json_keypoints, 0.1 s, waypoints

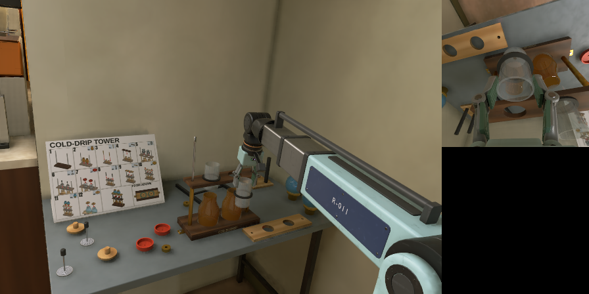R 728 -148 977, 17 -3 -99, 21 98 0, 53. Camera -78 466 1433, 81 -50 -32, -50 -86 9
{"arm": {"points": [708.0, -144.2, 1094.7, 720.6, -183.9, 976.4, 736.1, -112.4, 976.7]}}

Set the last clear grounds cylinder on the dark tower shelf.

{"arm": {"points": [723.9, -153.3, 1161.7, 738.4, -187.0, 1043.4, 750.0, -126.7, 1043.6]}}
